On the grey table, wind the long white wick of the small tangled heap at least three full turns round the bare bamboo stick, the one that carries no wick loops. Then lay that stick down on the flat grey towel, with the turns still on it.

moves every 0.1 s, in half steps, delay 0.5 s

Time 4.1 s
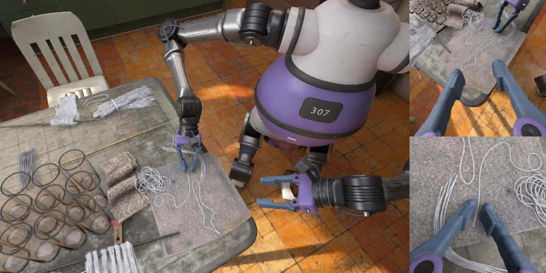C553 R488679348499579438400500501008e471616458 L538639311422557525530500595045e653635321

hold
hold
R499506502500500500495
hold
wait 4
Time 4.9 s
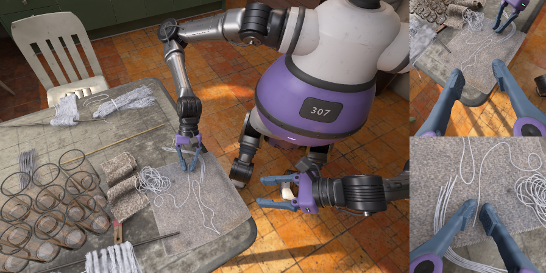C553 R488679348499579438400500501008e471616458 L538639311422557525530500595045e653635321

hold
hold
hold
hold
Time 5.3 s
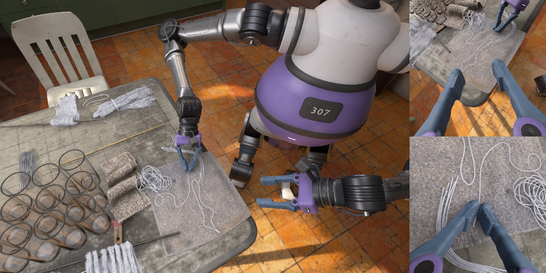C553 R488679348499578438400500501000e471616458 L538639311422557525530500595045e653635321

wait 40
R500500500
R501490498
R503476495
R506464495
R506462495
R503470495
R502480497
hold
hold
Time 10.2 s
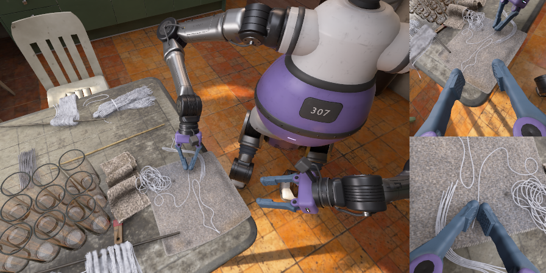C553 R489674347499579438400500501000e470615458 L538639311422557525530500595045e653635321

R500500500
hold
R498506499500500500509
R496520499
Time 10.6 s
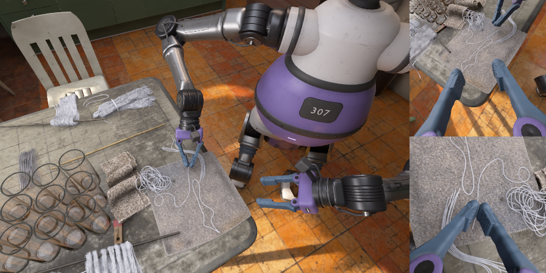C553 R489670347499579438400500501000e470613457 L538639311422557525530500595045e653635321

R496530499
R496534499
R497530500
R497524500
R500518500
R500512500
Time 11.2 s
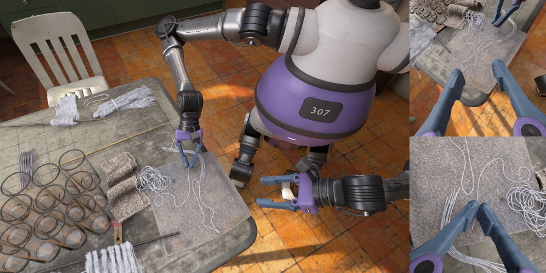C553 R489672346499579438400500501000e470614457 L538639311422557525530500595045e653635321

R500508500e498498496
hold
hold
hold
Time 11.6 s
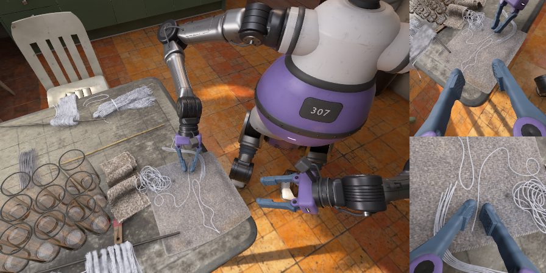C553 R488679346499579438400500501008e471618457 L538639311422557525530500595045e653635321

hold
R500508503503500500495
hold
hold
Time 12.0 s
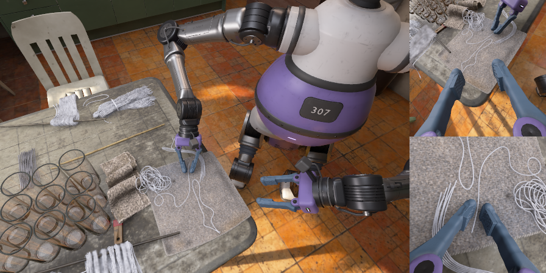C553 R488679346499578438400500501008e471617456 L538639311422557525531500595045e653635321

hold
hold
hold
hold
hold
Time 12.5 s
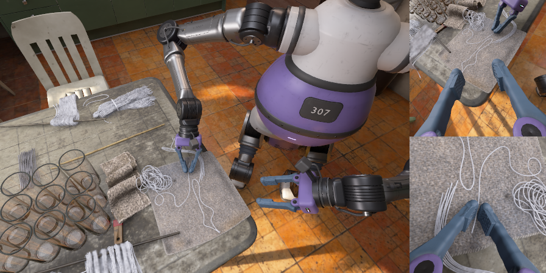C553 R488679346499579438400500501000e471617456 L538639311422557525530500595045e653635321

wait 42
R500504500
R500498500
R500488500
R501474498
R502468497
R502470497
R502480497
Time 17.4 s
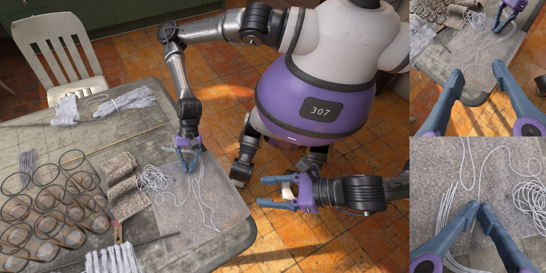C553 R488679346499579439400500501000e471617456 L538639311422557525530500595045e653635321

R501490498
hold
hold
hold
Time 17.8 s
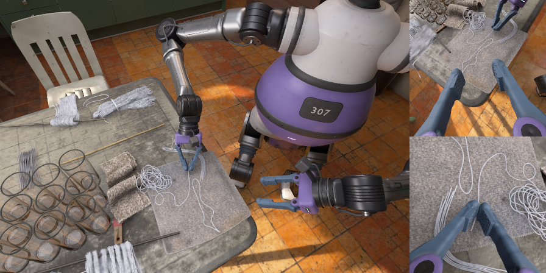C553 R489674346499579439400500501000e469614456 L538639311422557525530500595045e653635321

hold
hold
hold
hold
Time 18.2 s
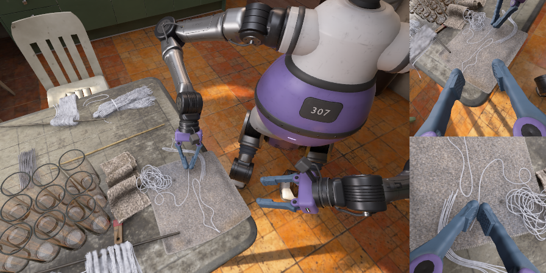C553 R489672346499579439400500501000e469614456 L538639311422557525530500595045e653635321

hold
hold
hold
hold
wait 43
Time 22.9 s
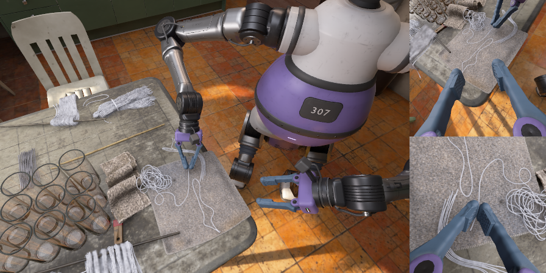C553 R489672346499579439400500501000e469614456 L538639311422557525530500595045e653635321

hold
hold
hold
hold
hold
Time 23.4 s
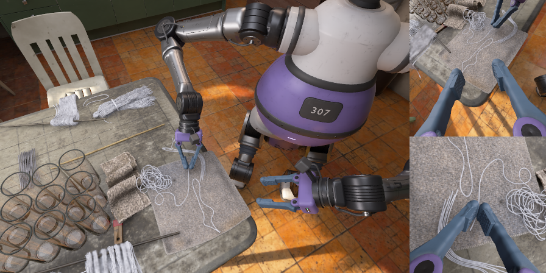C553 R489672346499579439400500501000e469614456 L538639311422557525530500595045e653635321

hold
hold
hold
hold
hold
